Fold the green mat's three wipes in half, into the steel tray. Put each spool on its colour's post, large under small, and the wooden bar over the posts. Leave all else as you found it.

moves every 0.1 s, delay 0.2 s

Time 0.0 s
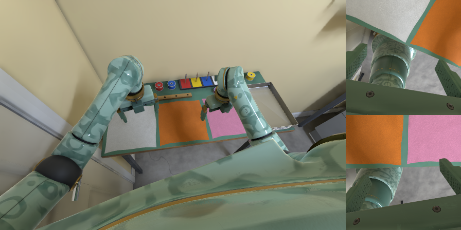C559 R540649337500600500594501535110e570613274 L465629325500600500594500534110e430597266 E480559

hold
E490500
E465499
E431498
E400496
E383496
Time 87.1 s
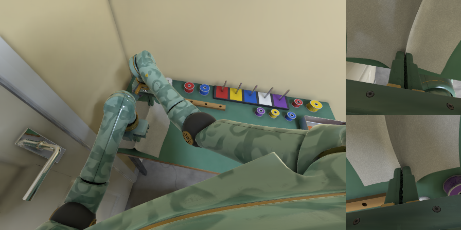C558 R470644354500600500402500522002e513593296 L460644311501600499598499479002e439610245 E480557

hold
B499498500
B495492500
B489484500
B484476500
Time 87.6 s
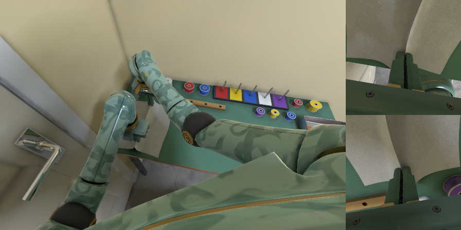C558 R470644354500600500402500521002e513593296 L460644311501600499598499479002e439610245 E480557

B480469500
B477463500
B475461500
B474461500
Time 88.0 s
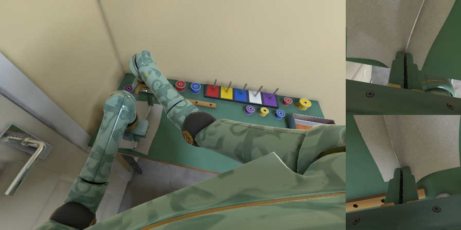C558 R470644354500600500402500522002e511593297 L460644311501600499598499479002e437610246 E480557

B475462500
B478465500
B481471500
B486478500
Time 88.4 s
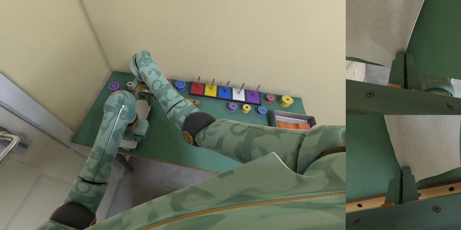C557 R470644354500600500402500522002e511593297 L460644311500600499598499479002e436610246 E480557

B491486500
hold
hold
hold
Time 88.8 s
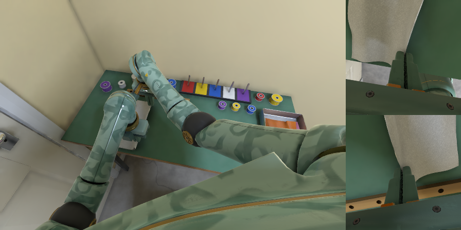C557 R469644354500600500402500521002e512593296 L460644311500600499598500479002e438610246 E480557

hold
hold
hold
R501496499 L501496500
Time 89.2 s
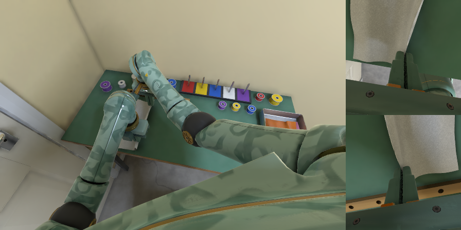C557 R470644354500600500402500521002e513593296 L460644311500600499598499479002e438610246 E480557

R502492499 L502492499
R504487499 L505487498
R505484499 L506484499e506498504
R506482498 L508481500e478493514
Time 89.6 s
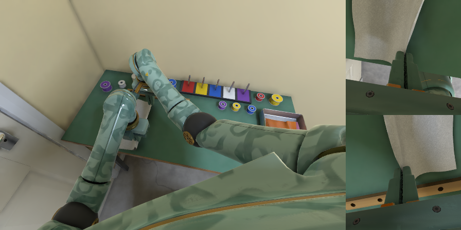C558 R471641353500600500402500522002e514593296 L461641311501600499598499479002e441610246 E480557

R506481499 L506481499e461488521
R506481499 L505481497e462485522
R506480499 L507480497500500500500e467482522
R507480498 L507480497e470479523
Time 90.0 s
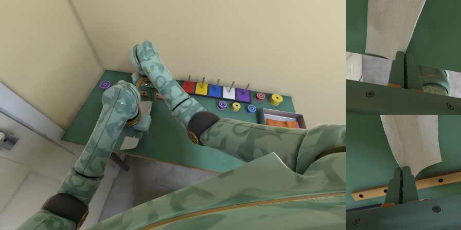C558 R473633353500600500402500521002e518594298 L464633310500600500598500479002e431606252 E480557

R506480498 L507480498e474476522
R506482499500500500500 L506481498e478476521
R506482499 L506482498e482476520
R505486499 L505486498e487481515
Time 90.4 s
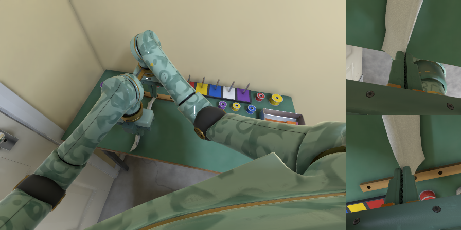C558 R475626352500600500402500521002e521594301 L466626310500600501598501479002e422600259 E480557

R503489499 L504489499e492485511
R502495499
L500498499
hold
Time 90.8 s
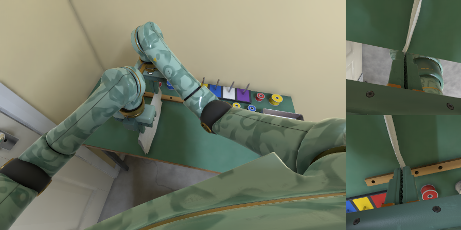C558 R477621352500600500402500521002e525593305 L468621309500600500598500479002e416591266 E480557

R500499500
hold
hold
hold
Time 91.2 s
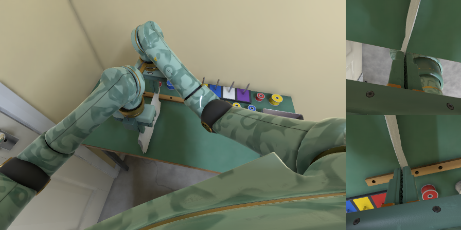C558 R477621352500600500402500521002e526592305 L468621309500600500598500479002e416591266 E480557

hold
hold
hold
hold
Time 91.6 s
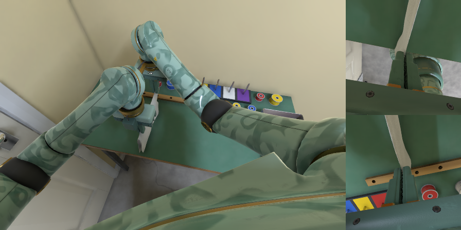C558 R477621352500600500402500521002e526592306 L468621309500600500598500479002e416591266 E480557

B499499500
B497496500
B495492500
B493487500
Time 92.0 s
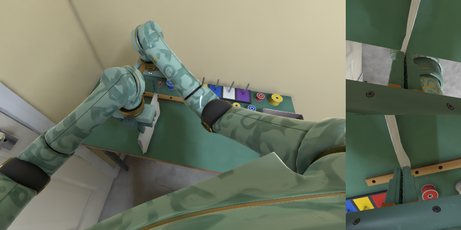C558 R477621352500600500402500521002e526592305 L468621309500600500598500479002e416591266 E480557

B490482500
B487478500
B484475500
B482470500
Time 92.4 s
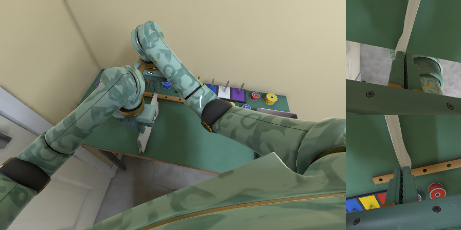C558 R477621352500600500402500521002e525592306 L468621309500600500598500479002e414591266 E480557

B480467500
B478463500
B477461500
B475459500
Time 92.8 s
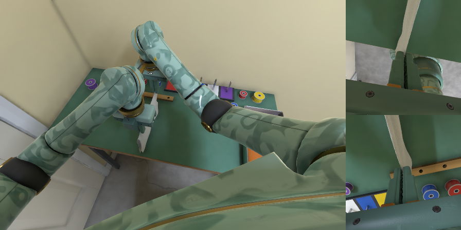C558 R477621352500600500402500521002e526592305 L468621309500600500598500479002e416591266 E480557

B474456500
B473454500
B472454500
B471453500
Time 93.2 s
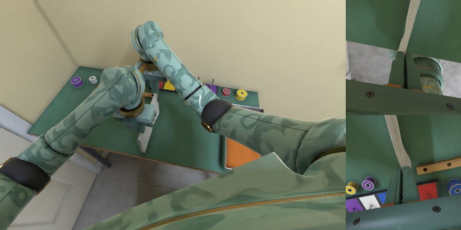C557 R477621352500600500402500521002e523592306 L468621309500600500598500479002e413591267 E480557

B471452501
B471452501
B472454500
B473455500
